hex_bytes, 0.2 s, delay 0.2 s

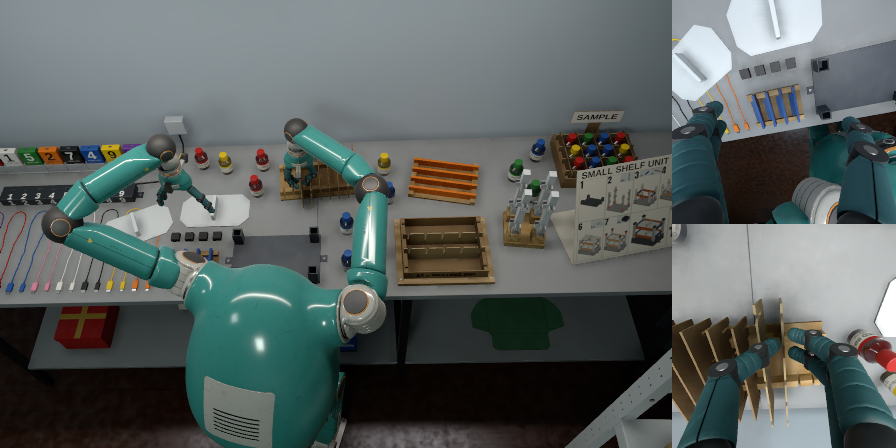R -190 1456 1171, -5 100 0, -100 -5 -8, 8, tips 0 -13 146, 12 12 147, -12 12 147. L -492 1303 982, 0 100 0, 96 0 -26, 126, tips 0 75 145, 12 -74 147, -12 -74 147. Base. Camera 1551, -4 82 57, 100 5 0

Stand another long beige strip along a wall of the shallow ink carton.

8017F9895800800800EF5800800800800800800800800800800800800800800800000800800800800800800800800800800800800
